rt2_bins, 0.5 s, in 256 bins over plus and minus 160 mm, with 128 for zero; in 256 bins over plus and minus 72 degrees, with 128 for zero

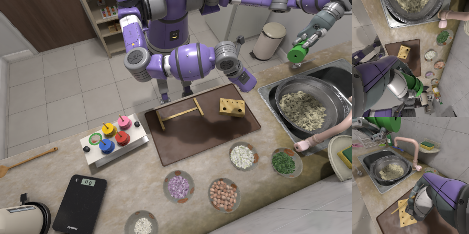R 477 144 244, -39 28 -88, 83 51 -20, 0, tips 18 37 106, 19 52 108, 6 45 63, -10 42 56. L 516 289 399, 43 -90 -6, 18 3 98, 31, tips 12 -23 124, 24 -69 125, 5 -70 125, -10 -43 56. Base. Camera 814 -256 855, -42 13 -90, 34 94 -2

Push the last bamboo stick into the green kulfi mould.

0 126 84 161 135 164 91 255 128 128 128 128 128 128 128 128 128 128 128 128 125 121 128 129 125 126 211 128 128 128 128 128 128 128 129 127 128 128 128 128 128 128
